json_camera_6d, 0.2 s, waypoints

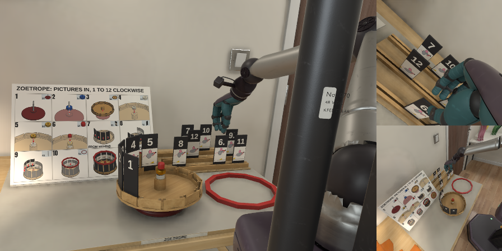R 110 9 1142, -8 96 26, -47 -26 84, 18, tips 15 30 124, 21 63 126, 4 63 125, -13 63 122, -27 66 109. Base. Camera 460, 8 -96 -26
{"arm": {"position": [0.110, 0.009, 1.142], "rotation": [-0.879, 0.055, -0.473, -0.470, -0.263, 0.843], "gripper": 0.018, "thumb": [0.015, 0.030, 0.124], "index": [0.021, 0.063, 0.126], "middle": [0.004, 0.063, 0.125], "ring": [-0.013, 0.063, 0.122], "little": [-0.027, 0.066, 0.109]}, "base": [0.000, 0.000, 0.000]}

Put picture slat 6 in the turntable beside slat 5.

{"arm": {"position": [0.109, 0.020, 1.145], "rotation": [-0.879, 0.054, -0.473, -0.470, -0.264, 0.842], "gripper": 0.018, "thumb": [0.015, 0.031, 0.124], "index": [0.021, 0.063, 0.126], "middle": [0.004, 0.063, 0.125], "ring": [-0.013, 0.064, 0.122], "little": [-0.027, 0.066, 0.109]}, "base": [0.000, 0.000, 0.000]}
